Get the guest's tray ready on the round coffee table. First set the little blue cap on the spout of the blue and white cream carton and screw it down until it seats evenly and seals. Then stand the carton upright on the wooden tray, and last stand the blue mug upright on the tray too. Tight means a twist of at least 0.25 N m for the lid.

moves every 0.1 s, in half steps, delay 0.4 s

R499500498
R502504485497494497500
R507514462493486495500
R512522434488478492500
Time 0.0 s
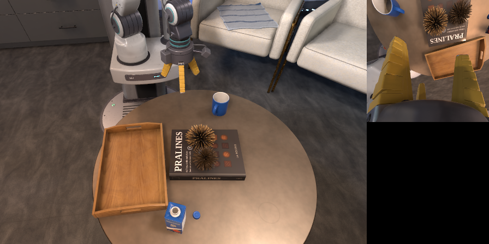C549 R498630411501600499508499400101e464527451

R514530413481470490500
R511534400476464491500
R509534394475464493500
R504532393473466494500
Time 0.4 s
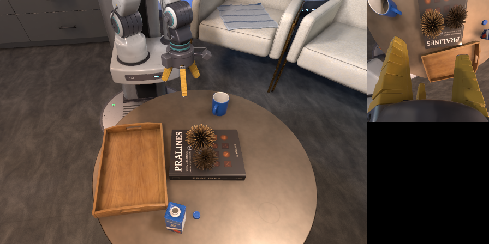C549 R499632405503600496515495401100e465528449

R497532394472466498500
R492532393470466499500
R489532393470468502500
R483532393470468505500
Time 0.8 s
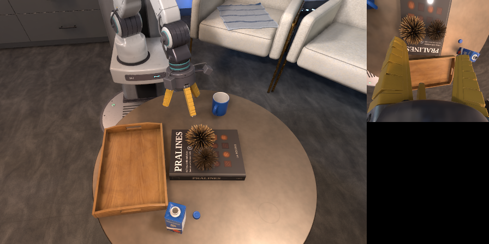C549 R502639384512597481539478411100e468534438

R479534394470470508500
R476534396470472508500
R473536399470474511500
R468538400471476512500
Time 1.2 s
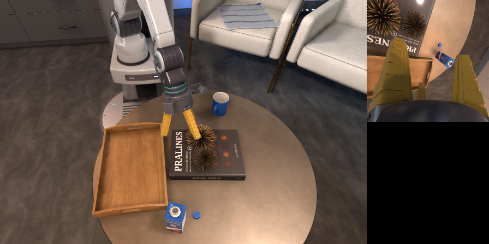C549 R501647361518592465560462429100e469543426

R470542402472476514500
R476554409475480514500
R485568422479486510500
R494568441487490506500
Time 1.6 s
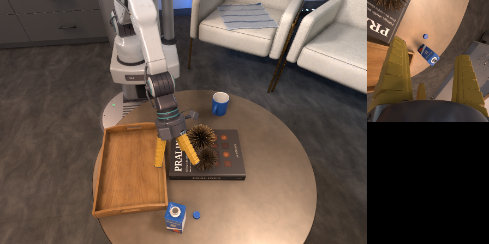C549 R497654342519586452574455450100e468554414

R500558460493494504500
R503538479
R502516493
hold
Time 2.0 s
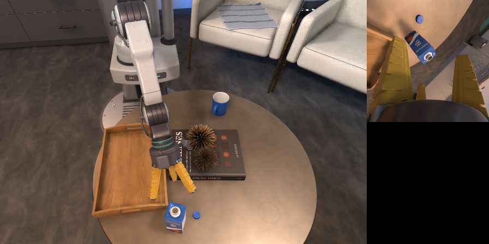C549 R493668321519578440585456470100e466571403

hold
hold
hold
hold
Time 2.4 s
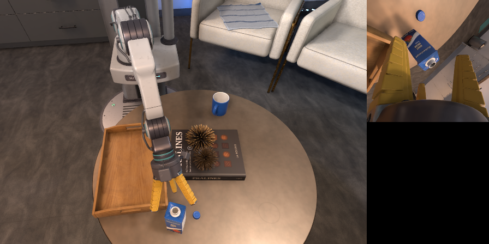C549 R493674317519577439586457473100e467581399

R497498500
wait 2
R500500500
R503514497
R503532495
R504546489
R505550485
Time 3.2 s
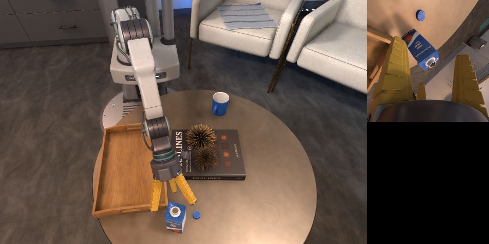C549 R493674317519577439586456473100e467581399

R505544485
R505532485
R504520489
R502512493
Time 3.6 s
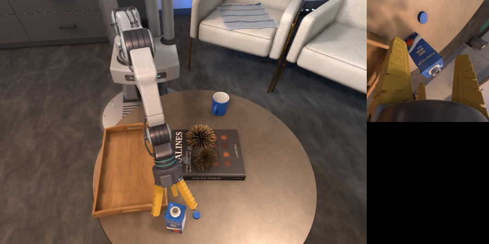C549 R494682315519577439586457473100e467587398

R500504497
hold
R498500501498498501460
R500498500498498501460
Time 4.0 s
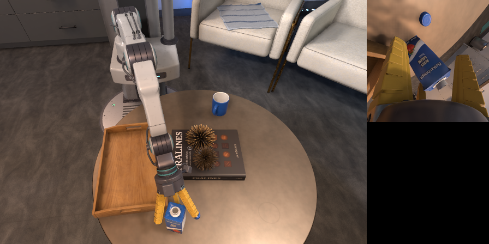C549 R495689312520577439586456473100e468597396

R500498500500500500460
hold
R498500501500500500466
hold
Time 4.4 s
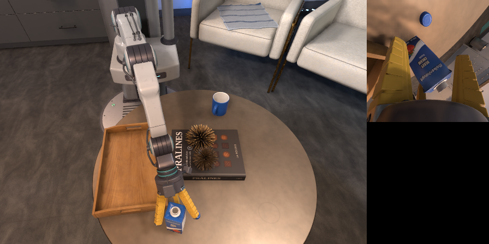C549 R495689311520577439586457473100e468598396

R498500501
hold
hold
hold
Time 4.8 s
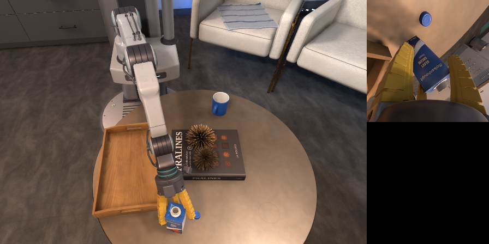C549 R495689311520577439586457474077e468598396

hold
R503490500
R503482500
R500464500
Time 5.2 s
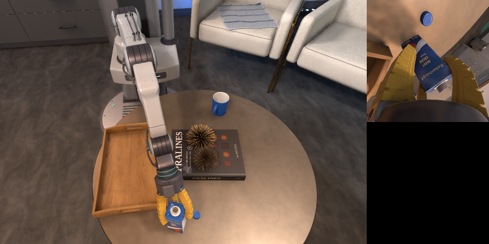C549 R495689311519577439586457474068e468598396

R497454500
R497450500
R498458501
R500474500
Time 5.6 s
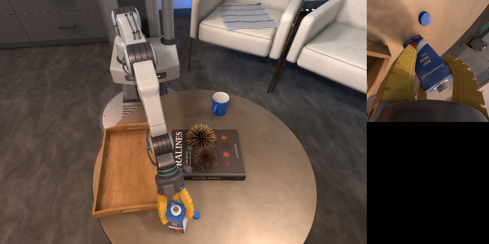C549 R496687312520577439586457474067e468597396

R500490500
hold
hold
R522486504499496498500
